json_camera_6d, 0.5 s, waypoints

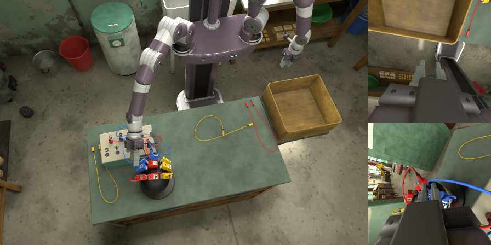R -234 193 1238, -2 99 16, -60 -14 79, 11. L 570 -327 1460, -3 41 91, -98 16 -10, 26. Base. Camera 1446, 1 -41 -91
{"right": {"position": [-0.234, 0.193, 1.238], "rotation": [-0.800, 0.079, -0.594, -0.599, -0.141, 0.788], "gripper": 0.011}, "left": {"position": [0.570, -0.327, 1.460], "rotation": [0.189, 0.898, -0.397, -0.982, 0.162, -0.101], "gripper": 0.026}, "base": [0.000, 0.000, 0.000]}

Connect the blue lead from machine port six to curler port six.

{"right": {"position": [-0.229, 0.197, 1.243], "rotation": [-0.798, 0.088, -0.596, -0.602, -0.143, 0.785], "gripper": 0.000}, "left": {"position": [0.569, -0.328, 1.460], "rotation": [0.189, 0.898, -0.398, -0.982, 0.162, -0.101], "gripper": 0.026}, "base": [0.000, 0.000, 0.000]}
